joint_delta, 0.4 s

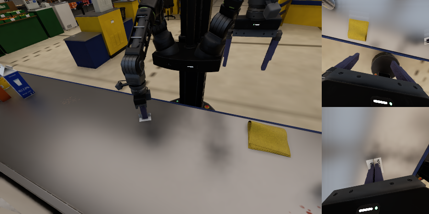R joints -37 64 -38 72 18 58 66, 605 -44 833, 0 0 -100, -86 -50 0, 2. L joints -20 7 -27 95 -17 77 -3, 466 320 1068, 0 0 -100, 0 -100 0, 110. Torso joints 541. Camera 1010 270 1329, -65 -36 -67, -40 91 -10

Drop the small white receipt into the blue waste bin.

R481468494527491511498504 L500499500501500500500500
